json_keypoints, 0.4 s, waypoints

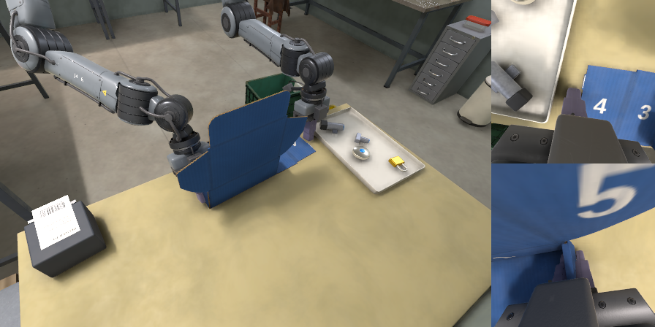R 639 -99 26, 52 2 -85, 4 -100 0, 12. L 590 277 15, 20 0 -98, 3 -100 1, 0. Base. Camera 974 -210 555, -54 36 -76, 52 86 4
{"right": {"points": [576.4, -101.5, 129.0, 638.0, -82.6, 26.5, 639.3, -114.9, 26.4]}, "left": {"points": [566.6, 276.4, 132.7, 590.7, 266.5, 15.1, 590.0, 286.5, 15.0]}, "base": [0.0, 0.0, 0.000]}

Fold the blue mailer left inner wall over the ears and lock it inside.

{"right": {"points": [574.1, -101.1, 124.3, 636.9, -86.9, 22.4, 637.9, -109.9, 22.3]}, "left": {"points": [566.2, 263.9, 126.8, 590.2, 254.1, 9.2, 589.5, 274.1, 9.1]}, "base": [-0.1, 0.1, 0.001]}
